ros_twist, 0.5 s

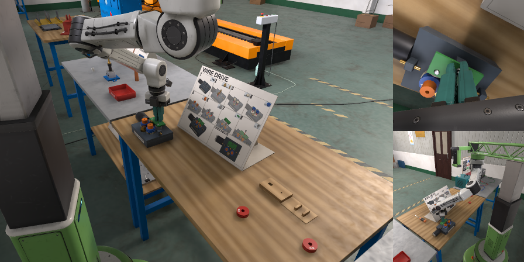R 279 446 79, 0 0 -100, 87 -50 0, 8. Base. Camera 205 -677 695, 18 83 -52, 98 -21 0

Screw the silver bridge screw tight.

twist: {linear: {x: -0.001, y: 0.000, z: -0.001}, angular: {x: 0.01, y: 0.00, z: -0.01}}
gripper: {position: 0.023}
cmd_vel: {linear: {x: 0.000, y: 0.000}, angular: {z: 0.000}}
